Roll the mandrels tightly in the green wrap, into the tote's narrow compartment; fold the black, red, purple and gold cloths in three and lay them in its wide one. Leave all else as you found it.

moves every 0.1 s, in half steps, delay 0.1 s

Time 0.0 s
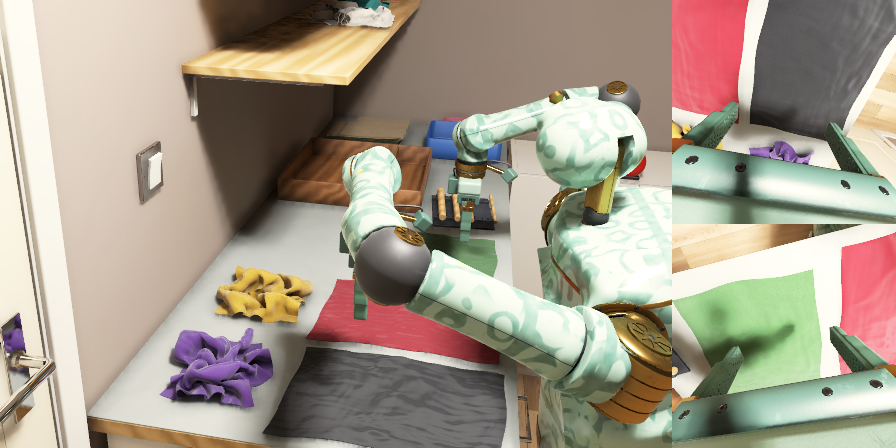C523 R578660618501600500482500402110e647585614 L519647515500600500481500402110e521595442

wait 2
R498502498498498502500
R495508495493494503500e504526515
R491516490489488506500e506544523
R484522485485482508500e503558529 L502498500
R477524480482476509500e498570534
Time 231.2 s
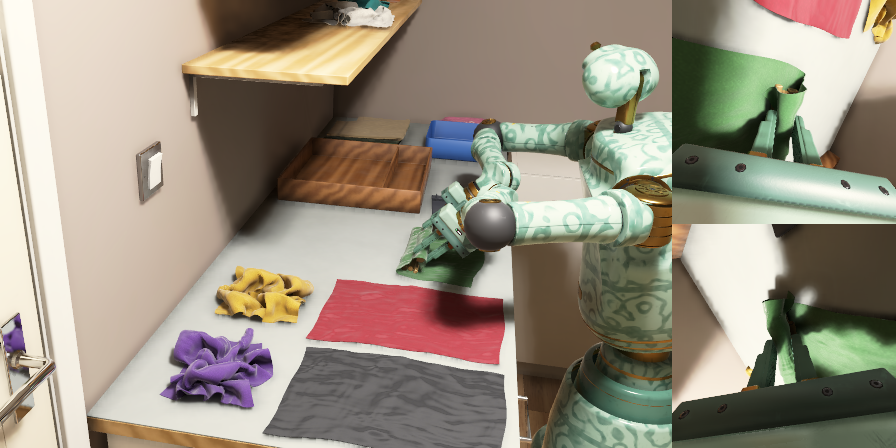C523 R564679660427568504567573482020e611637729 L554678625430569518433428518020e574625546

hold
hold
hold
hold
R499494504 L502500498
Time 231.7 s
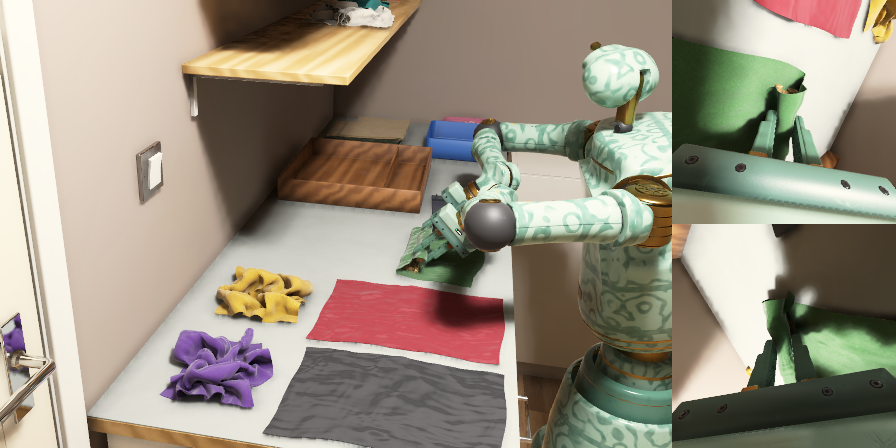C523 R564679660427568504567572482020e611637729 L554678625430570518433428518020e574625546

R499490504 L503498496
R499490504 L503496496
R499490504502504500500
R501494504 L503500496
R504496503500504500500 L505500495
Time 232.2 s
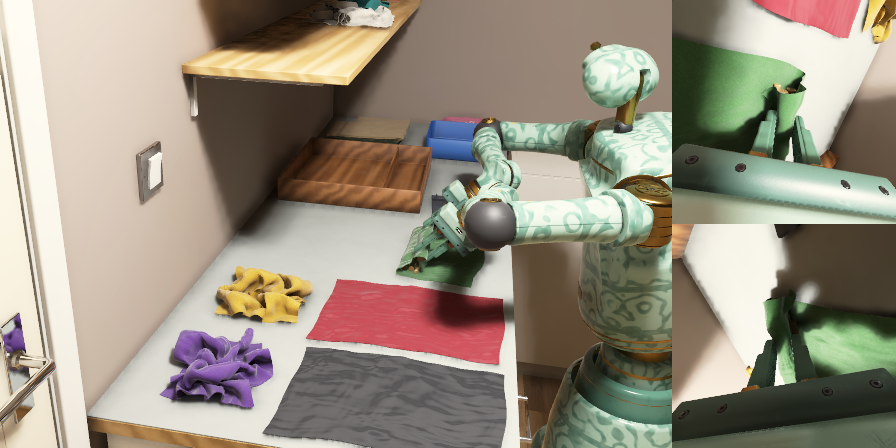C523 R565678660427568504567572483020e611636729 L554677625431570518433428518020e574625546

R506498503500504498500 L509502495496502497500
R508498503500504498500 L509504495
R506496503 L509504495496502497500
R506498503500504500500 L507504495
L505502495
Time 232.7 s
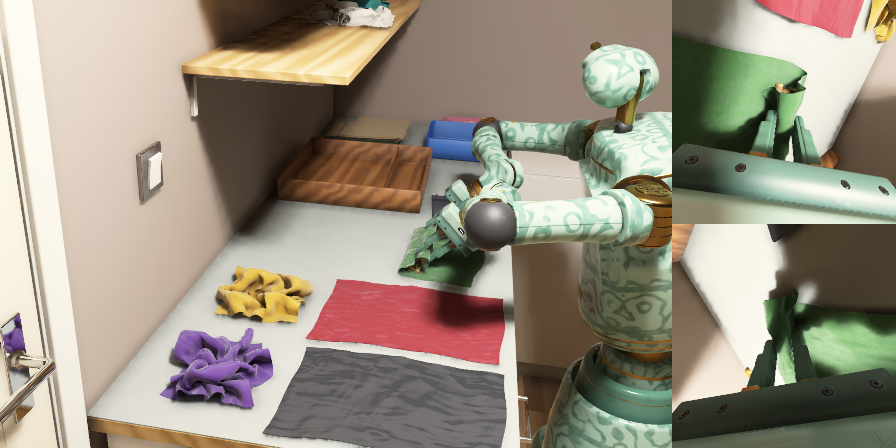C523 R567678659428570505568571482020e611635728 L556677624432570519432429518020e574624545

hold
R497496504
hold
hold
R497498504
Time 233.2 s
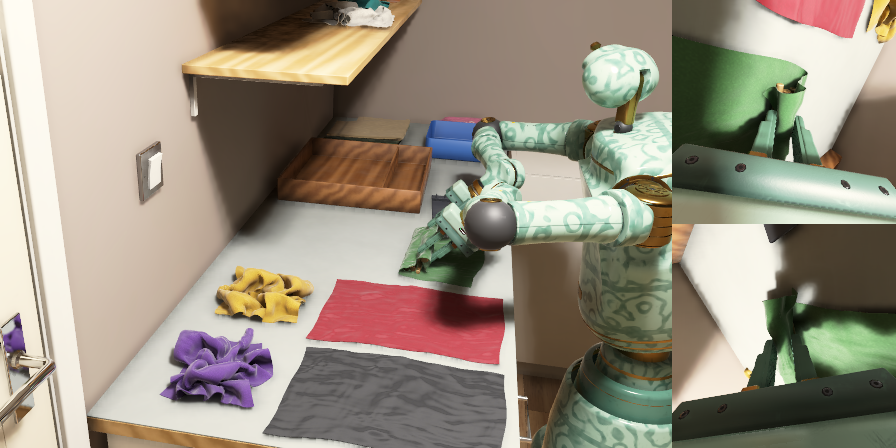C523 R567678659429570505568571482020e610635728 L556677624432571519432429519020e574624545

R497500506499502504500 L501504496
R495502505 L501506496496502501500
R497504506501502504500
R497504504 L501506494498500502500
R497504504 L501506494
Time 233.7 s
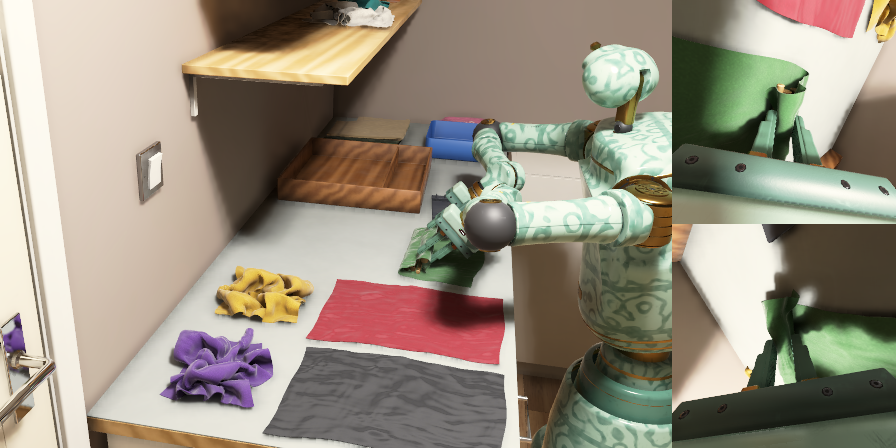C523 R567679659427569505567572482020e611636728 L556678624431570519432429519020e574625545

R497502506 L503506496
R499502506500504500500 L503508496
R501502504500504498500 L505510495494502497500
R504500503500504498500 L507510495495502495500
R501498504498504498500 L507508495
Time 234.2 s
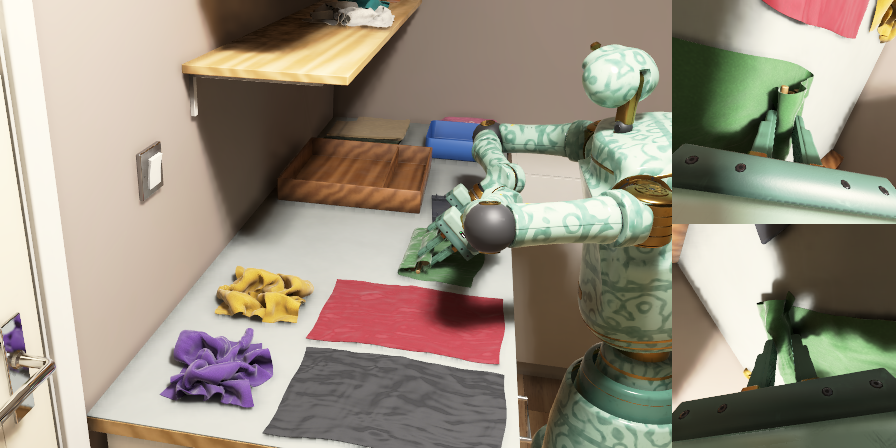C523 R568681659428569505568571481020e611637728 L557679624432570519432429519020e574626546

R501498504 L505506495497500495500
R499498504500502500500
hold
L503504496496502499500
R497496506
R497496506500504500500
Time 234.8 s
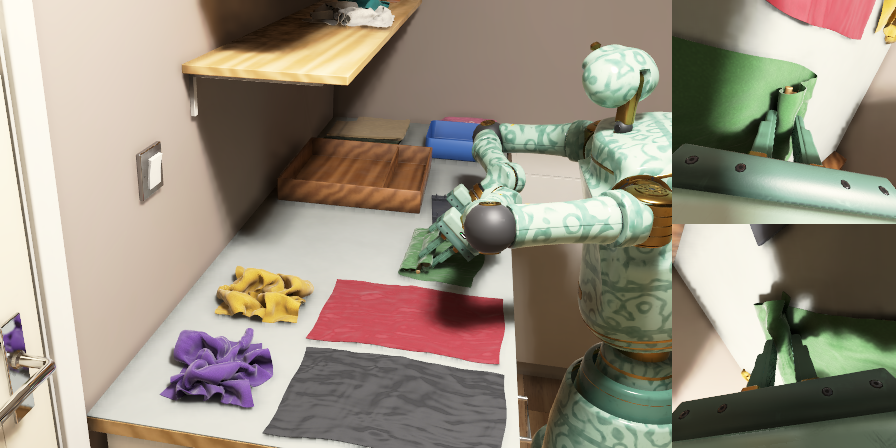C523 R569681659429571504569570481020e611637728 L557680624433572519431431519020e574626545

R497496506498504498500 L501504496495502495500
R497498506497504493500 L501504494493502491500
R497498506498504488500 L503506494492500487500
R495498505496504485500e499480504 L503506494490500484500
R495500507497504483500 L501508494491502482500
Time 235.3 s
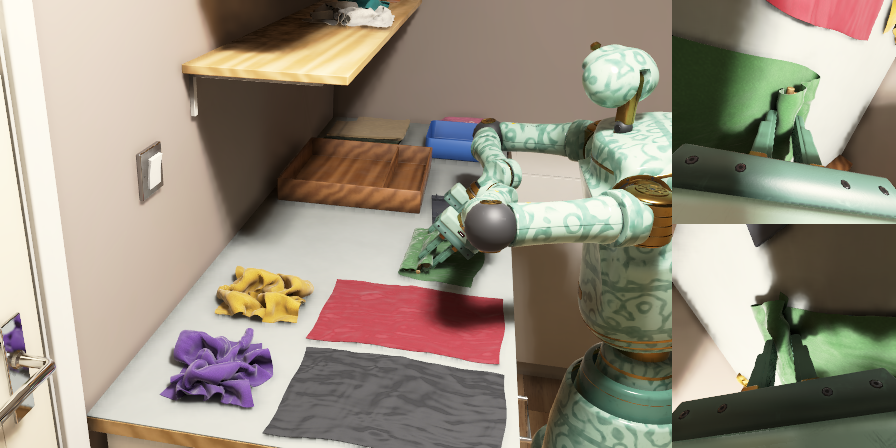C523 R569681659435576503574564480020e611636728 L558681624438577517426436520020e574625545

R497500508497502483500 L501508496491502480500
R497500508497504483500 L501506494491502480500
R497500508495504483500 L503504494491502482500
R497500506495504483500 L503506494491502480500
R497500506497504481500 L503506494491502480500
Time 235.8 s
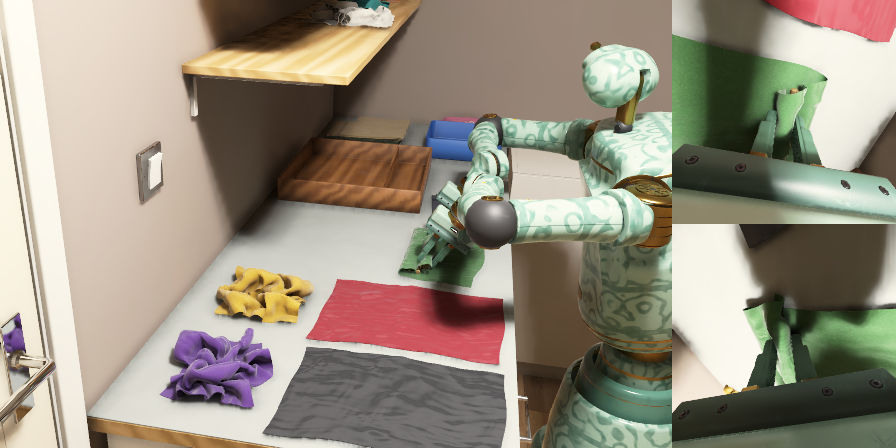C523 R569682659449586499584550477020e611633729 L558682624452587513417450523020e574623545

R497500506497504483500 L503506494491502480500
R497500506496504485500 L503506494491502482500
R497500508498502488500 L503504494492502485500
R497498506498502489500 L503504494494502489500
L501504494495502493500
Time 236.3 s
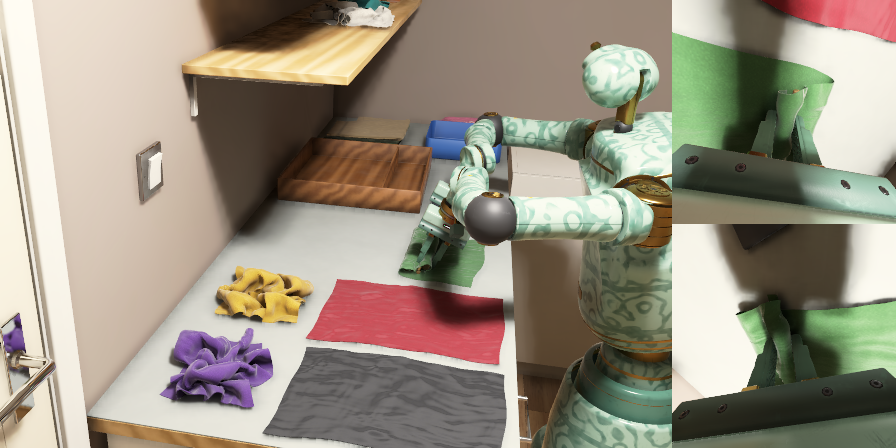C523 R569683659461592496590536476020e611632730 L558682624465593510410464525020e574622546

hold
hold
L501502494496502499510
L501502494496502499509
L503502496
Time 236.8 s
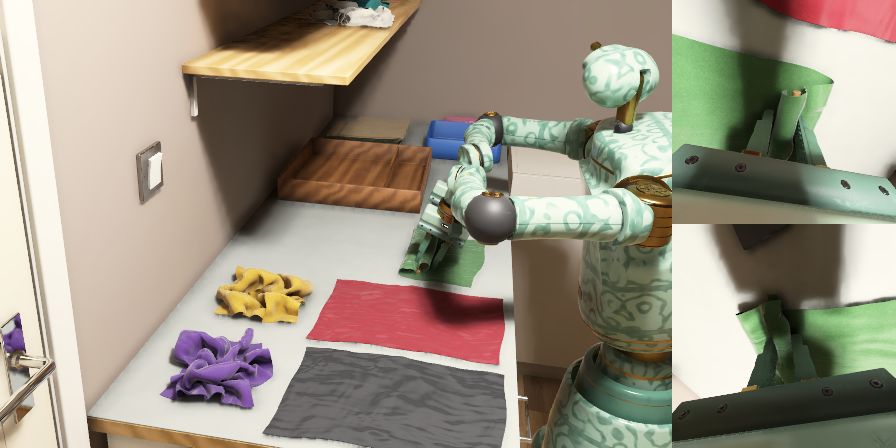C523 R568683659463593496590535475020e611632730 L558682624467594509410465526030e574622547

L503502496498502498497
L501502496498502498490
L500500498498500500500
R498498502 L504492499498500500508
L509484497
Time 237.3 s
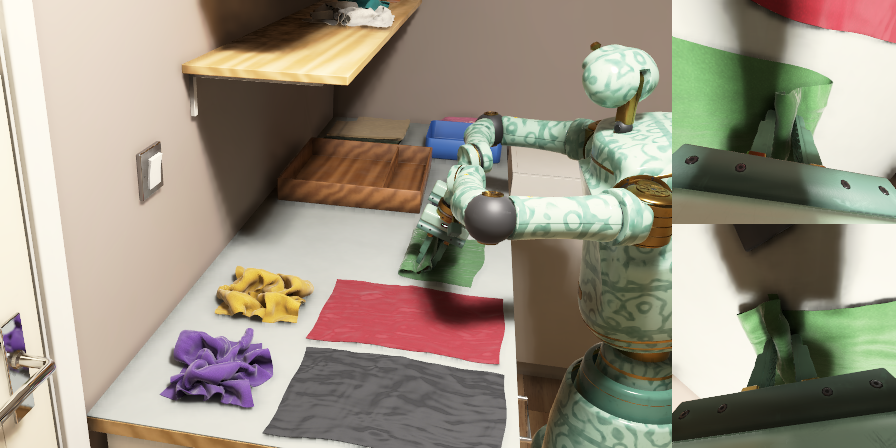C523 R568683659463593496590535475020e611632730 L558682623467594508410466526021e574622546

L511478496
L509478497500498498496
L500484500499488492500
L493492503499478484500
L491496505497472479500
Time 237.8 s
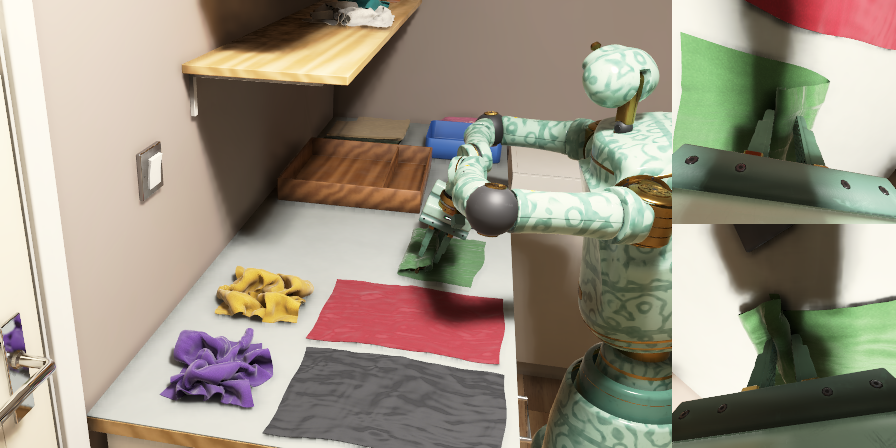C523 R568683660463593497590535474020e611632730 L559678623471595506407470521025e574618547

L491496505497470479495
L491496505497470481500
L493498503497472481500
L493500503501472484500
L493502503502472488500
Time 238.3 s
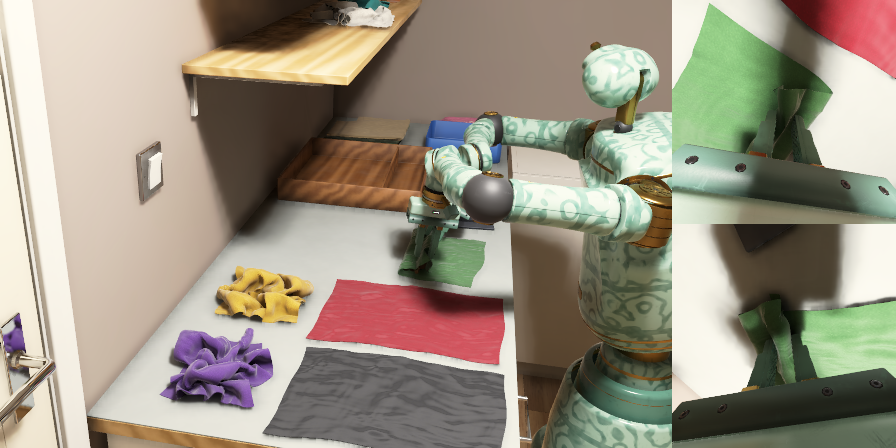C523 R568683660463593497590535474020e611632730 L557677624489599498401489496020e573615553

L494504501502474490500
L496504501502474490497
L495506503502474488500
L493506503504476490500
L496506501503484494500
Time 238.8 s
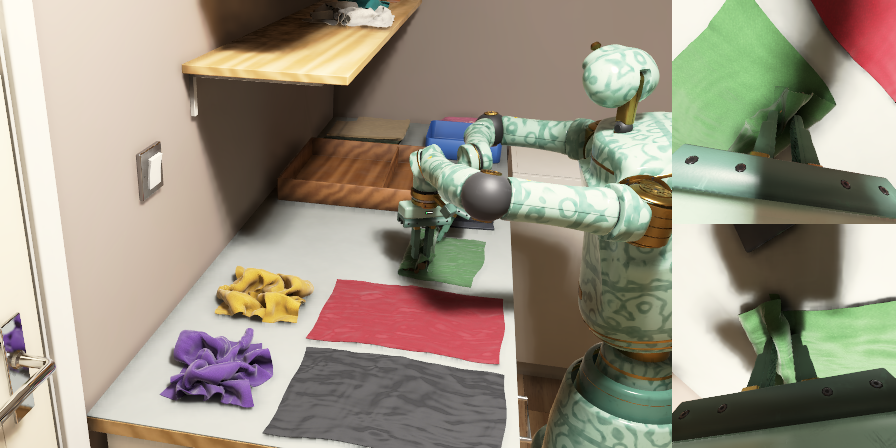C523 R568683660463593497590535474020e611632730 L555678625500600499404500472017e573615555

hold
hold
hold
hold
hold
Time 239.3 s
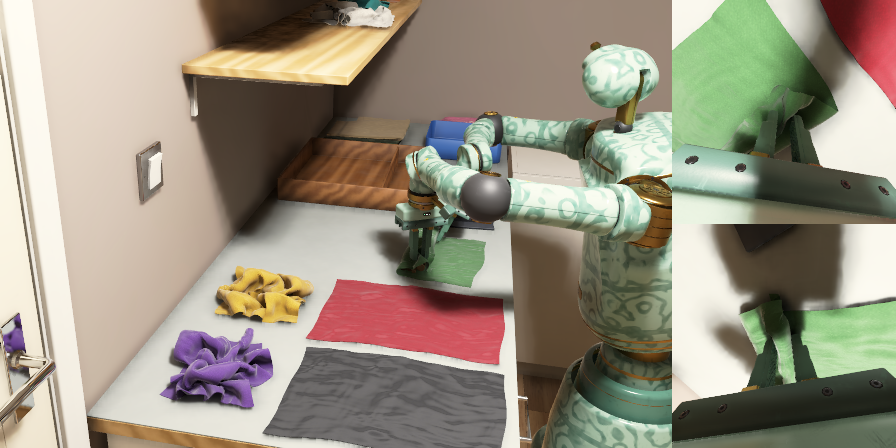C523 R568683660463593497590535474020e611632730 L555679625502600500406501467017e573615555

L502502500
hold
L502502500
L502502500
L502504500
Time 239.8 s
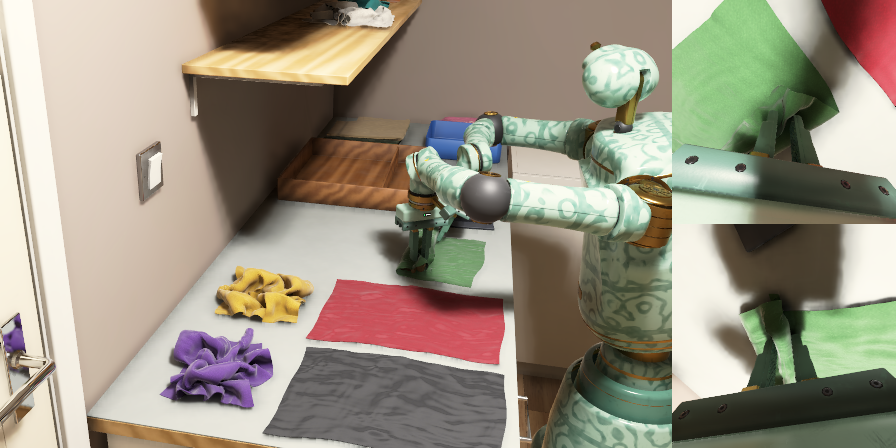C523 R568683660463593497590535475020e611632730 L555679625501600500406501467017e573616555

hold
hold
hold
R502496500500500500510
R500496500500500500509 L500502498
hold
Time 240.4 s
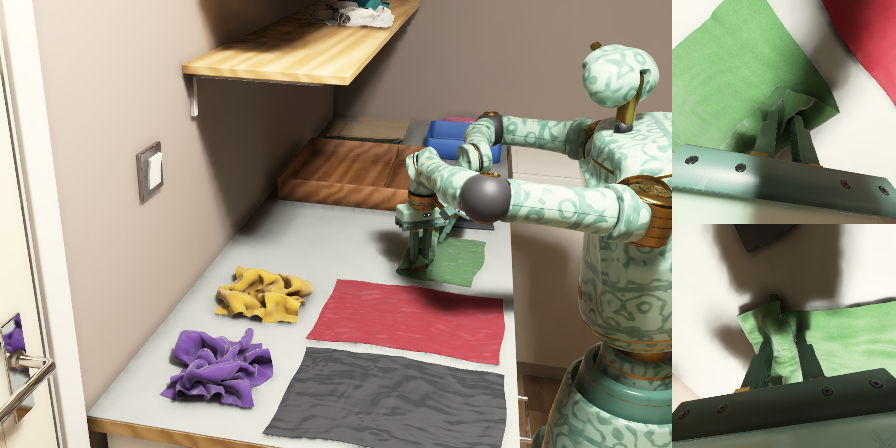C523 R568683660463593497590535475030e611631730 L555680625501600500406501467017e573616555

hold
hold
R502498500
R506490501
R508482499
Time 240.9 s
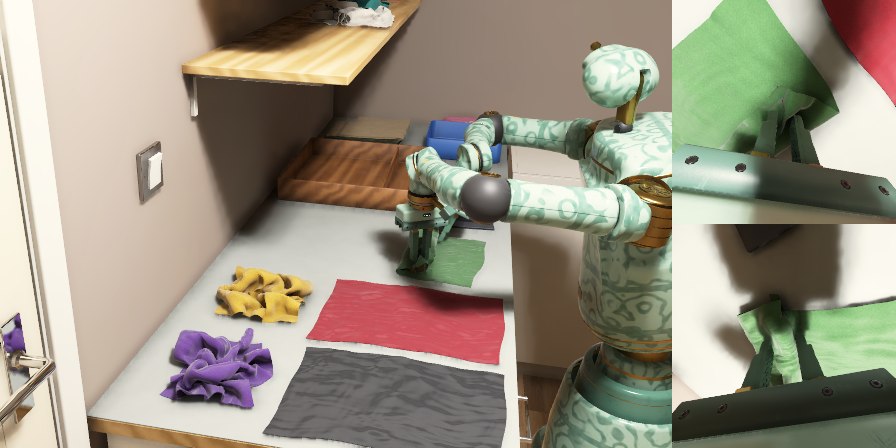C523 R568682660463593497590535474029e611631730 L555680625502600500406501467017e573616555

R508480499
R506482499500498498497
R500486498504490490500
R492492497507480481497
R491496494510474477500
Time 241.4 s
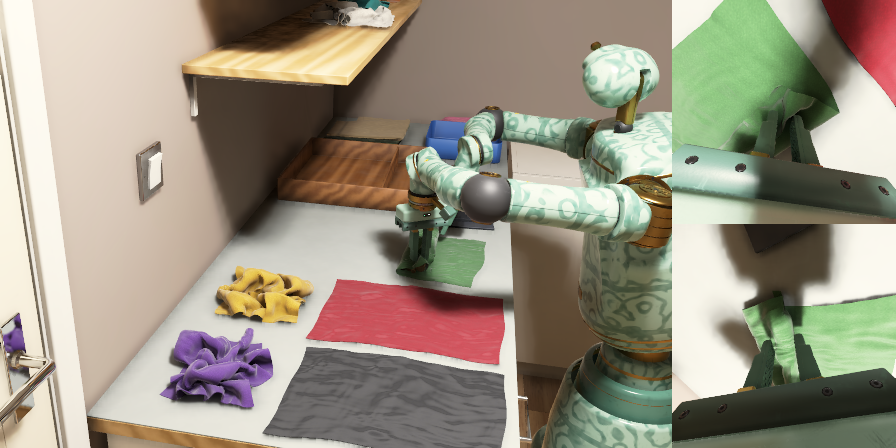C523 R569678660467594497593531480023e611628730 L555680625501600500406501467017e573616555

R489498494510474477497
R489498494509474479500
R491498494509474479500
R492500497507474483500
R492504497504474487500
